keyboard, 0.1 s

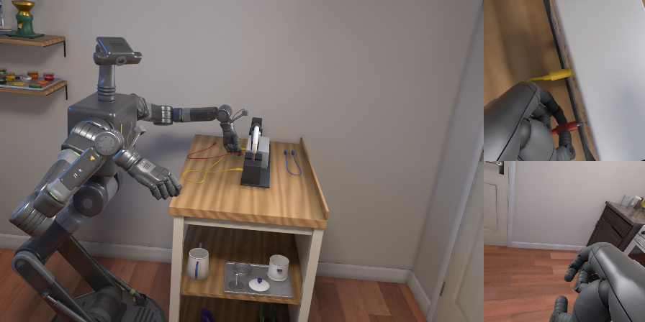R -154 569 1180, 35 91 23, 85 -20 -49, 11, tips 18 28 106, 18 66 108, 6 43 75, -10 40 66, -21 39 60. L 65 761 2107, 44 71 -55, 2 -61 -79, 0, tips 17 -36 106, 18 -57 109, 7 -45 62, -10 -43 56, -22 -42 51. Base. Camera 812, 3 35 94, 100 -9 0

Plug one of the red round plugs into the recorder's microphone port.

R> x1 L> d3 q1
